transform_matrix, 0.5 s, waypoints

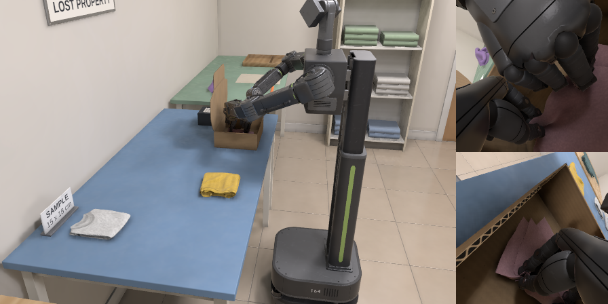R 407 -239 24, 22 -10 -97, 3 99 -10, 0, tips 12 29 106, 21 39 105, 4 40 106, -8 36 47, -18 35 43. L 491 -241 24, 22 -7 -97, 2 100 -7, 0, tips 11 -29 105, 21 -40 105, 5 -42 107, -9 -36 47, -18 -35 43. Base. Camera 154 1710 821, 16 -89 -42, -98 -17 -1
right matrix: -0.975 0.030 0.218 0.407 0.008 0.995 -0.102 -0.239 -0.220 -0.097 -0.971 0.024; gripper: 0.000; thumb: 0.012 0.029 0.106; index: 0.021 0.039 0.105; middle: 0.004 0.040 0.106; ring: -0.008 0.036 0.047; little: -0.018 0.035 0.043
left matrix: -0.975 0.016 0.220 0.491 0.001 0.998 -0.067 -0.241 -0.221 -0.065 -0.973 0.024; gripper: 0.000; thumb: 0.011 -0.029 0.105; index: 0.021 -0.040 0.105; middle: 0.005 -0.042 0.107; ring: -0.009 -0.036 0.047; little: -0.018 -0.035 0.043
base: 0.000 0.000 0.000

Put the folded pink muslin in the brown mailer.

right matrix: -0.974 0.029 0.224 0.408 0.005 0.995 -0.104 -0.240 -0.226 -0.100 -0.969 0.024; thumb: 0.014 0.046 0.100; index: 0.018 0.033 0.102; middle: 0.004 0.033 0.102
left matrix: -0.974 0.016 0.224 0.492 0.000 0.998 -0.070 -0.242 -0.224 -0.069 -0.972 0.024; thumb: 0.014 -0.046 0.101; index: 0.018 -0.034 0.103; middle: 0.005 -0.033 0.102; ring: -0.009 -0.036 0.046; little: -0.018 -0.034 0.044
